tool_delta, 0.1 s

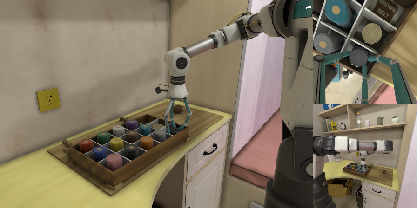R 87 435 902, 0 100 0, 64 0 77, 42, tips 0 -54 199, 13 7 199, -12 7 199. Base. Camera 494, 0 34 94, 100 0 0

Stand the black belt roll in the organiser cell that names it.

R500500508500500500485t500505500i496496499m504496499 B500500500
